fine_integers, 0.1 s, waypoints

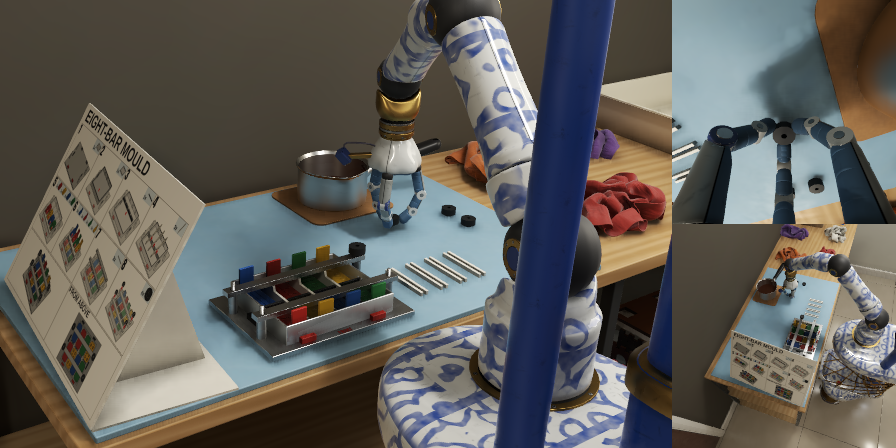R 568 -174 38, 0 -1 -100, 57 -82 1, 23, tips 0 -20 147, 16 9 147, -17 10 147. Base. Camera -595 789 701, 74 -53 -41, -57 -82 4
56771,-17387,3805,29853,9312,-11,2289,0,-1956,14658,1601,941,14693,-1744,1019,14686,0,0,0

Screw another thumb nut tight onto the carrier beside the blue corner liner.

56316,-16089,5913,29119,11387,-63,667,0,-936,14153,322,159,13940,-484,265,13980,0,-48,-4
